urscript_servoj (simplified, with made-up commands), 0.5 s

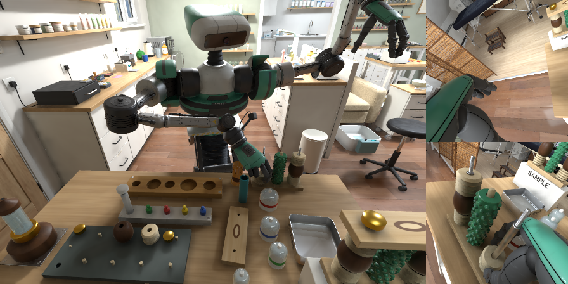R joints 96 30 -101 121 44 -56 90, 408 95 50, -7 30 -95, 92 39 5, 36, tips 15 21 124, 24 72 125, 7 72 125, -11 43 56, -22 42 51. L joints 162 84 -94 102 88 -116 30, 342 448 431, 0 0 -100, -95 -30 0, 96, tips 15 12 123, 21 -106 124, 4 -106 125, -13 -107 122, -28 -104 102. Torso joints 237. Base. Camera 949 -157 530, -85 13 -51, 17 99 -2
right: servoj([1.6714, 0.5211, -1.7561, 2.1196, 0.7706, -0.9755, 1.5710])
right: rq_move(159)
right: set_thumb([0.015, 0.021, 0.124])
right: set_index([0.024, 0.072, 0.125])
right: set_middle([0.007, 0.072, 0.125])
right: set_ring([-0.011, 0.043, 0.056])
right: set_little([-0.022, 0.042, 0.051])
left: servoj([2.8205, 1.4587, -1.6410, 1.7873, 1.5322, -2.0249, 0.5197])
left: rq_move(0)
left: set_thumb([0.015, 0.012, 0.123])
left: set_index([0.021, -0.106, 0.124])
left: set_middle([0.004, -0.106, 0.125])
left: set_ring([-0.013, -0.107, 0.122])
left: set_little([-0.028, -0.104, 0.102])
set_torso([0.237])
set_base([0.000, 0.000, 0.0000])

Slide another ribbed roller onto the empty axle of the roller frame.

right: servoj([1.6654, 0.5207, -1.7589, 2.1183, 0.7590, -0.9733, 1.5746])
right: rq_move(141)
right: set_thumb([0.015, 0.017, 0.124])
right: set_index([0.024, 0.075, 0.125])
right: set_middle([0.007, 0.075, 0.125])
right: set_little([-0.021, 0.041, 0.051])
set_base([0.000, 0.000, 0.0001])
